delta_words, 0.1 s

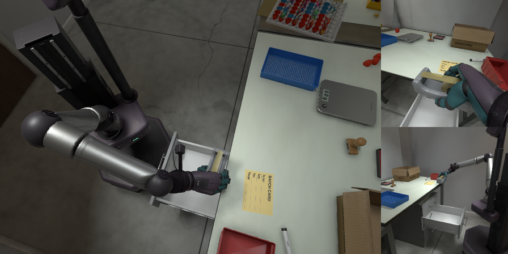R 43 761 178, 29 84 46, 93 -14 -34, 52, tips 14 11 125, 21 78 125, 4 77 126, -13 77 122, -27 87 109. Camera 1278, -6 91 42, 100 6 0

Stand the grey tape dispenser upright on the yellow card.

R right 64 up 14 near 26 ccw 5 close 15t503541489i500480496m501488497r500494499l500499500
